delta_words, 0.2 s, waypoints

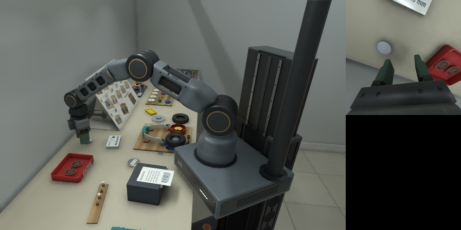R -379 570 911, 0 100 0, 54 0 -84, 50. Base. Camera 621, 1 44 90, 100 -3 0

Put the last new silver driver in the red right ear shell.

R left 2 down 4 away 26 cw 10 B500500500
